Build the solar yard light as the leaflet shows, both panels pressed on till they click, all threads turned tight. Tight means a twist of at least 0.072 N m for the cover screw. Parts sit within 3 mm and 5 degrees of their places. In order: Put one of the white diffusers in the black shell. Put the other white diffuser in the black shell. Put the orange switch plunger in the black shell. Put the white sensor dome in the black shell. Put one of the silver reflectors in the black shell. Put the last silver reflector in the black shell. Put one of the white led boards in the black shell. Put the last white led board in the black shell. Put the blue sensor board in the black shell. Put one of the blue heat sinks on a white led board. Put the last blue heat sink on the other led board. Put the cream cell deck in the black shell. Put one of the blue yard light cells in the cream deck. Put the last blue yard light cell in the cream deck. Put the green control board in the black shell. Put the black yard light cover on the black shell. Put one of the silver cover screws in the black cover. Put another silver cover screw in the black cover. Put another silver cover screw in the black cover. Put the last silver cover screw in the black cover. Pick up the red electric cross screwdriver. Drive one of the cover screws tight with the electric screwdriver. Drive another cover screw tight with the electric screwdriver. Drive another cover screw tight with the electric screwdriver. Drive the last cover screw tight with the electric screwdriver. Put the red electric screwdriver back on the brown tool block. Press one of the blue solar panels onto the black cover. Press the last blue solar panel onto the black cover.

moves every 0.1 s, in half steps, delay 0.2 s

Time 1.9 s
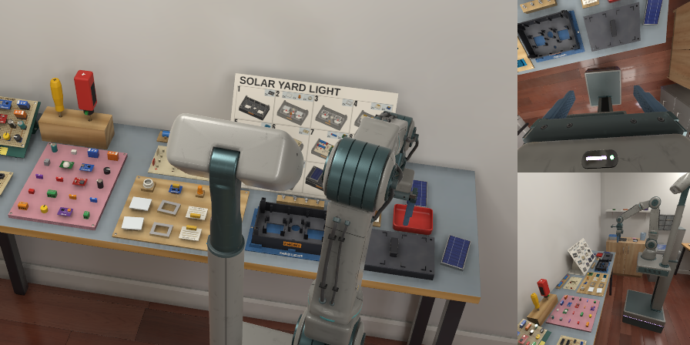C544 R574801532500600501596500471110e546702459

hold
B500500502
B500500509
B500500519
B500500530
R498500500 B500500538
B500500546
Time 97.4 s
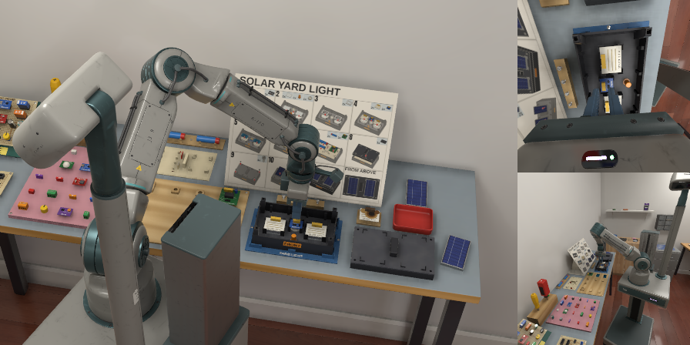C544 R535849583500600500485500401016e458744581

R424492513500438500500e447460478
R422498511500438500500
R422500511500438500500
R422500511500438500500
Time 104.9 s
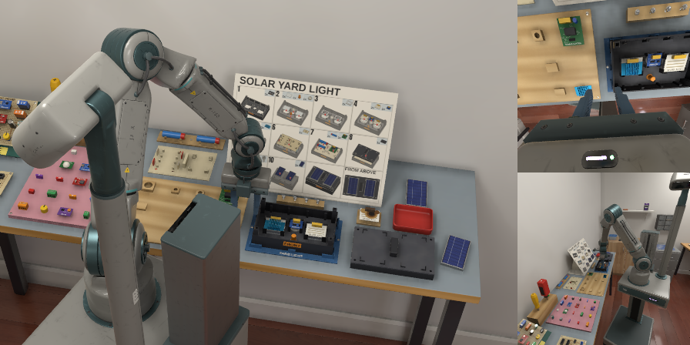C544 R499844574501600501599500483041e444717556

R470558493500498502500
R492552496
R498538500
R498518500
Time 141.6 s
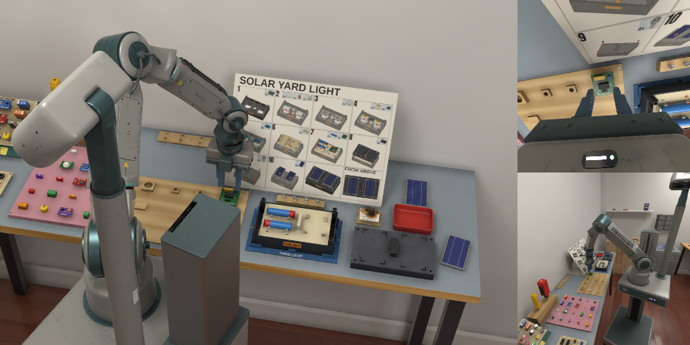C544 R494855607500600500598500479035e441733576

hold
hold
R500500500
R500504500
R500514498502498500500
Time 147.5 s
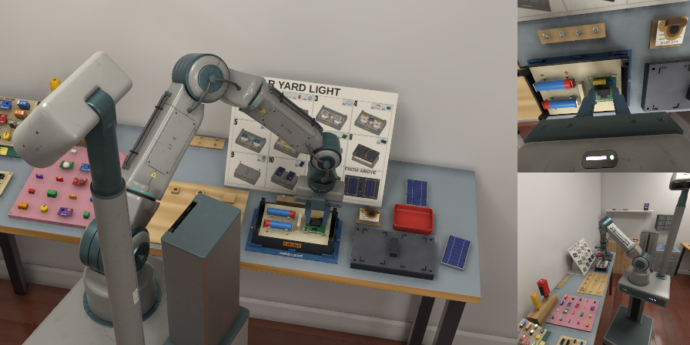C544 R549850576500600500598500482031e479739568

R581474475
R595492471
R599498470
R599500470
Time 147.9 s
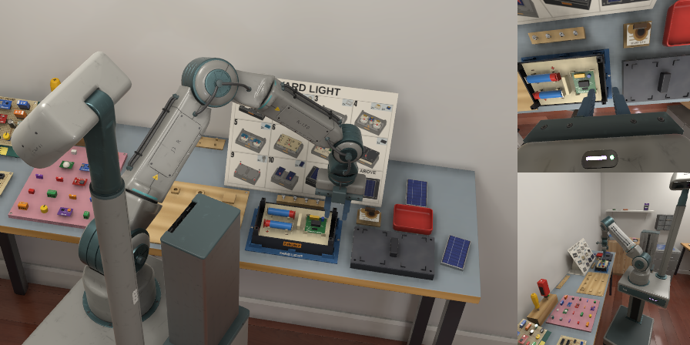C544 R567844570499600500598501482031e488742564

R599500470
R595502473e567560476
R587506473
R565520482
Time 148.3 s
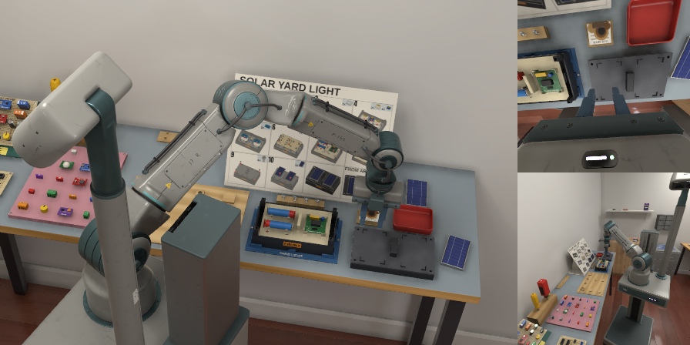C544 R585844565499600500598501482031e504753559

R542534487
R520534493500498498500
R508526498
R502514500
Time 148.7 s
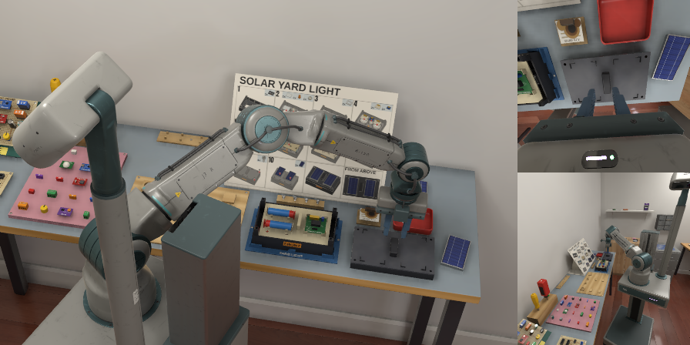C544 R595849562499600500599501483031e512763555

hold
hold
R500500500
hold
R500508500
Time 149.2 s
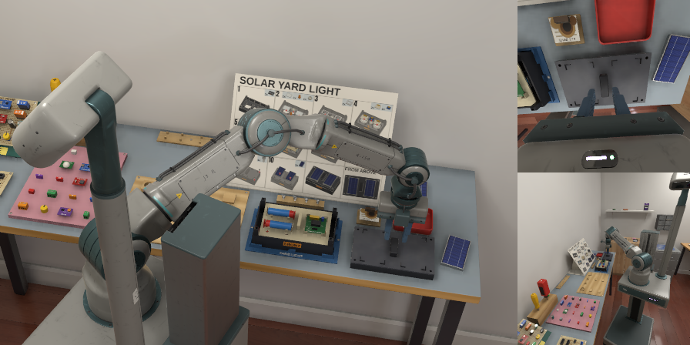C544 R596851562500600500599500483031e512764555

R502516500
R502526500
R502530500
R500530502
R500528502
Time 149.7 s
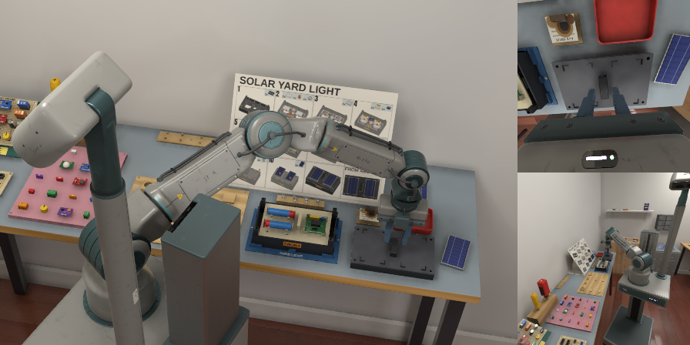C544 R596855562500600500599500483031e514766555

R500520500
R500512500
R500506500
hold
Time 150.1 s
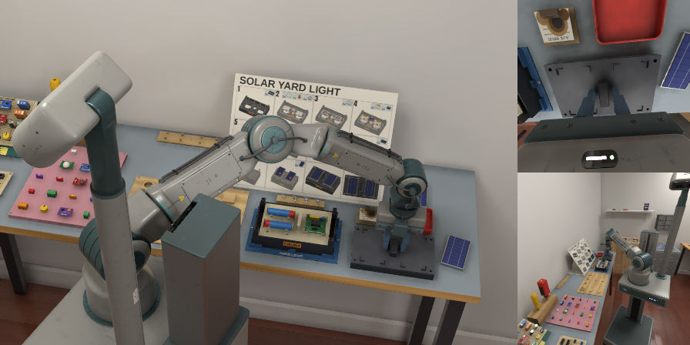C544 R596860562500600500599500483031e514769555

hold
R500498500500500500476
hold
hold
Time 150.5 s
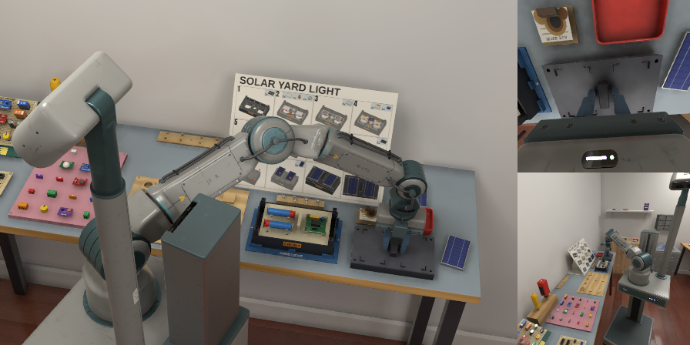C544 R596861562500600500599500483017e515769556

hold
R500494500
R500480500
R500460500
R500432500
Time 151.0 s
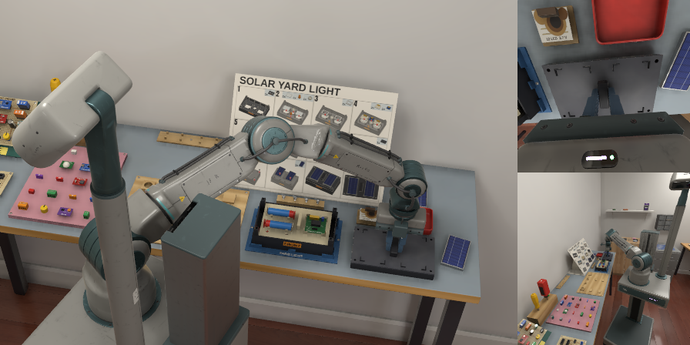C544 R596860562500600500599500483017e514768555

R494414500
R480404505
R458416511e455438516
R431446518
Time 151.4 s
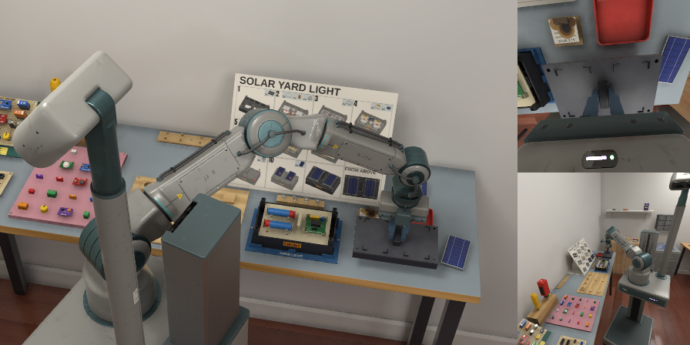C544 R595843562500600500599500483017e510759555

R409476525
R397492528
R395496526
R395498528
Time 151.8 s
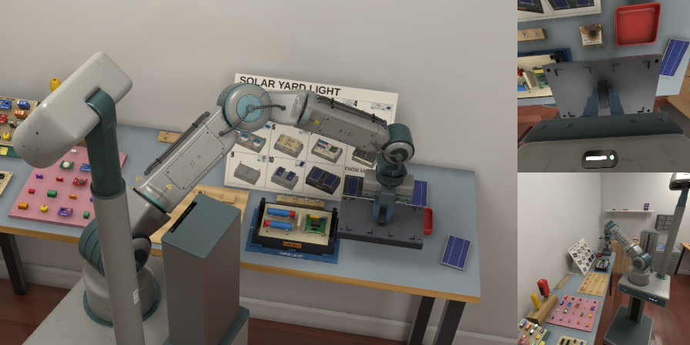C544 R580836566500600500599500483017e496745560

R397498528e423454519
R395500528
R397500528
R403502525
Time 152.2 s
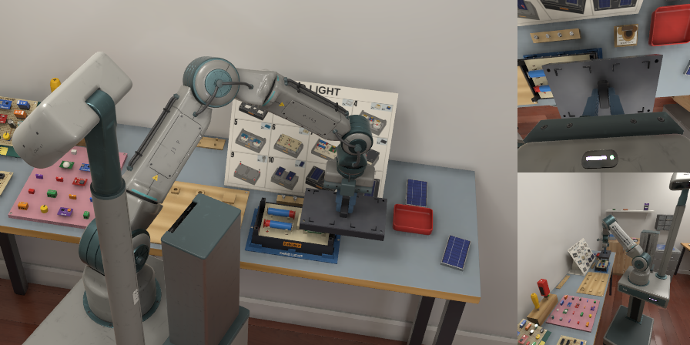C544 R559836572500600500599500483017e479734564

R417510523
R441526516
R464536509
R484532505
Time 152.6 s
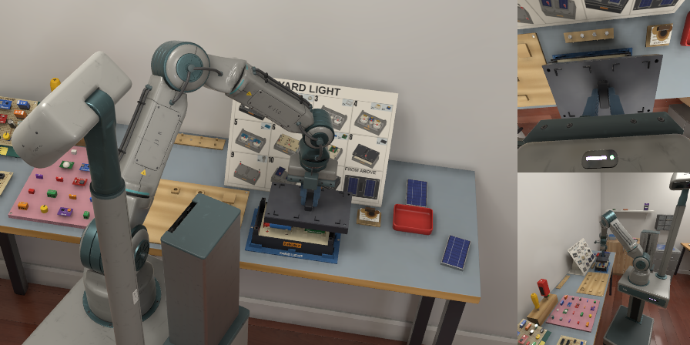C544 R540838577500600500599500483017e468728564

R494522502
hold
hold
hold
